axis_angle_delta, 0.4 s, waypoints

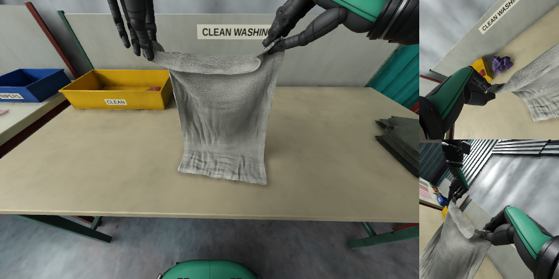R 497 -120 1168, 47 57 -68, 44 51 74, 0, tips 15 36 126, 22 51 126, 4 48 126, -12 47 122, -28 49 109. L 496 119 1154, 6 1 -100, -100 0 -6, 0, tips 15 -38 125, 19 -53 126, 4 -49 126, -12 -47 122, -28 -49 109. Base. Head 0 34. Camera 175 0 1230, 70 0 -72, 0 -100 0

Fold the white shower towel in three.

right position: 3.6 0.1 -3.6; rotation: -0.50 0.56 -0.66 2.4; thumb: 0.2 2.7 -1.0; index: -0.2 -1.4 -0.5; middle: 0.1 -0.6 -0.3; ring: 0.0 0.0 0.0; little: 0.0 0.1 0.0
left position: 3.7 0.0 -3.5; rotation: -0.70 0.71 0.08 0.6; gripper: 0.0; thumb: 0.3 -2.5 -1.0; index: 0.1 1.7 -0.7; middle: 0.1 0.8 -0.4; ring: 0.0 0.0 0.0; little: 0.0 0.0 0.0
base: 0.0 0.0 0.0
